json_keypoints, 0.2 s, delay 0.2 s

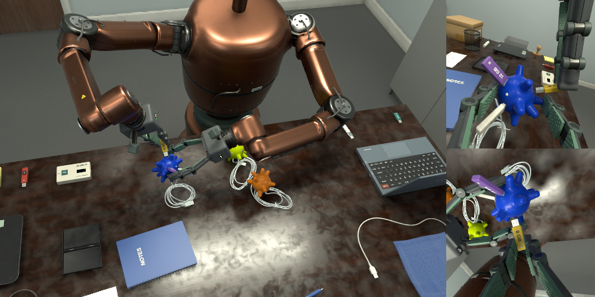R 528 -351 208, -25 35 -90, -8 -94 -34, 16. L 581 -330 153, 4 -93 -36, -100 -5 0, 81. Camera 1291 -393 1121, -60 19 -78, 24 97 5
{"right": {"points": [558.5, -393.0, 316.7, 529.6, -334.5, 214.5, 526.5, -368.0, 202.4]}, "left": {"points": [575.8, -218.2, 196.4, 530.7, -332.2, 152.6, 631.4, -327.6, 152.8]}}

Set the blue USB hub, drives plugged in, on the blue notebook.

{"right": {"points": [550.5, -398.4, 309.5, 530.3, -345.6, 203.2, 529.8, -364.4, 195.8]}, "left": {"points": [575.9, -218.0, 196.6, 535.4, -331.8, 152.9, 626.9, -327.5, 153.0]}}
